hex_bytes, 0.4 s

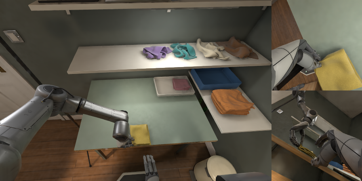R 62 797 128, -14 38 92, -6 -93 37, 59, tips 13 14 134, 25 88 136, 7 89 135, -11 89 131. L -33 797 248, 61 78 15, 76 -63 18, 3, tips 16 -36 135, 26 -55 136, 7 -57 136, -11 -52 132. Base. Camera 1623, 0 76 65, 100 0 0

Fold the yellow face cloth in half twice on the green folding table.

8008008008008008006EE8008008008008008008008008008008008007CE7E27BD800800800FFF800800800800800800800800800800800800800800800
